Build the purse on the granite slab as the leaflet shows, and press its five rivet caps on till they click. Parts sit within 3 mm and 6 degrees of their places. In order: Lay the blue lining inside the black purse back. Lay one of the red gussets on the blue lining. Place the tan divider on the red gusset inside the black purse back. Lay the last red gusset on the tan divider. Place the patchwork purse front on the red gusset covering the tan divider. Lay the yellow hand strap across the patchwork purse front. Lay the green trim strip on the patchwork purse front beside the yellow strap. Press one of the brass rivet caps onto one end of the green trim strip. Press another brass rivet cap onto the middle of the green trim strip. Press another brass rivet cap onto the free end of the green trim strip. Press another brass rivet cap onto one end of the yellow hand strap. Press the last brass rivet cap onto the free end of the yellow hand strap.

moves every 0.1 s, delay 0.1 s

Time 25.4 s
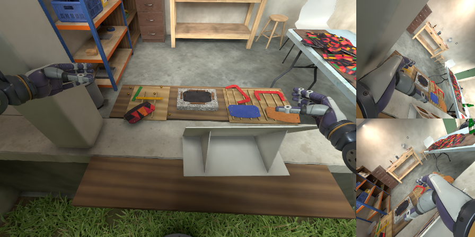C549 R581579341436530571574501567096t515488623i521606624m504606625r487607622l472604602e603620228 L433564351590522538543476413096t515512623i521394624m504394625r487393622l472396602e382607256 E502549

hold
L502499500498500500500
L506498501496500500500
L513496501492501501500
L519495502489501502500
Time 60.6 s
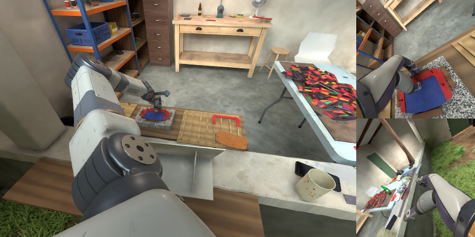C541 R634582213529530591595501469096t515488623i521606624m504606625r487607622l472604602e547623138 L466647441505600500490501401024t515473624i524434625m506434625r490457559l478459552e435550356 E562541

Lr500501505
Ll501501504
hold
L500499500t500506500i500494500m500494500l500500501
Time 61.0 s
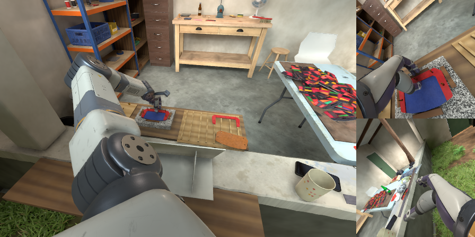C541 R634582213529530591595501469096t515488623i521606624m504606625r487607622l472604602e547623138 L466647441505600500490501401025t515473624i524433625m506433625r490459565l479461559e435550356 E562541

L502492499t500518500i500482500m500482500
L506484497t500529500i500471500m500473500
L518480490500501500500t501531500i499469499m500467500
L532481482500502500500i499479499
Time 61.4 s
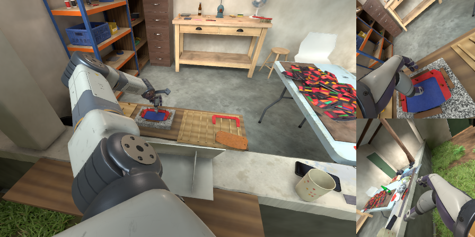C541 R634582213529530591595501469096t515488623i521606624m504606625r487607622l472604602e547623138 L468643441505600500490501400068t515494625i524410626m506412626r490459566l479461559e433549355 E562541

L544488475500503501500t500513498
L551495472500503501500i500497499
L554502471500503501500
L554505471500503500500t500501500
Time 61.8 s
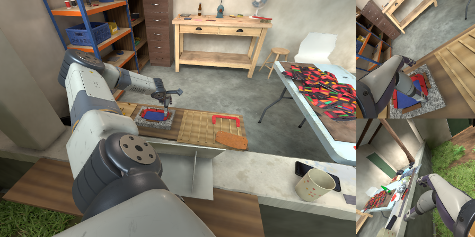C541 R634582213529530591595501469096t515488623i521606624m504606625r487607622l472604602e547623138 L485639431504600501486501401096t515512623i523395625m506394625r490459566l479461559e432547354 E562541

L553506471500503501500
L554506470499504501500
L554505471499504501500
L553505471500503500500
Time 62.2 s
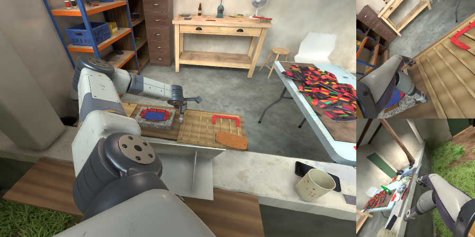C541 R634582213529530591595501469096t515488623i521606624m504606625r487607622l472604602e547623138 L506641420502600500482501402096t515513623i524395624m506394625r490459566l479461559e437552357 E562541

L553505471500503500500
L553506470500503500500
L553506471499504501500
L553506470e535521509
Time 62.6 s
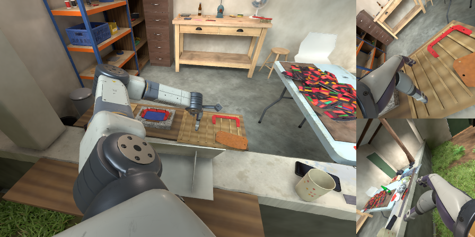C541 R634582213529530591595501469096t515488623i521606624m504606625r487607622l472604602e547623138 L527643409502600500478501402096t515512623i524395624m506394625r490459566l479461559e446559361 E562541

L553505471500503501500e538519508
L553505471500503501500
L549505473500504501500
L543504477500503500500
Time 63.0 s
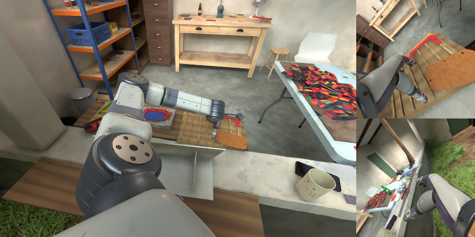C541 R634582213529530591595501469096t515488623i521606624m504606625r487607622l472604602e547623138 L547645398501600500474500403096t515512623i524395624m506394625r490459566l479461559e460567364 E562541

L531503483500502500500
L520502488
L510501494
L505501497
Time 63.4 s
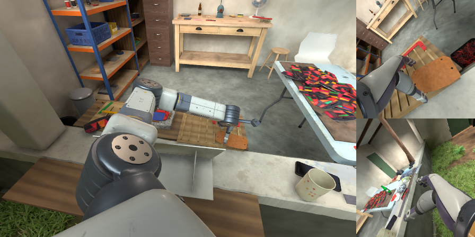C541 R634582213529530591595501469096t515488623i521606624m504606625r487607622l472604602e547623138 L559646391500600500471500404096t515512623i524395624m506394625r490459566l479461559e471572365 E562541

hold
hold
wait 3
L500507501500502500500
L500513501500503500500
